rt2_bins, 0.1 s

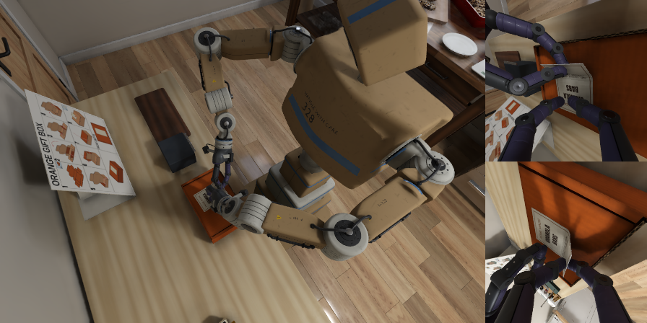R 446 -50 958, 39 58 -71, -79 -19 -59, 0, tips 0 -6 145, 0 4 146. L 497 -33 967, 8 -61 -79, 0 79 -61, 4, tips 0 10 146, 0 -10 146. Base. Camera 593 248 1781, -29 -37 -88, -85 52 6

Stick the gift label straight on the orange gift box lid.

0 128 128 128 128 128 128 255 128 128 128 128 128 128 128 128 123 128 128 128 247 128 128 128 128 128 128 128 128 128
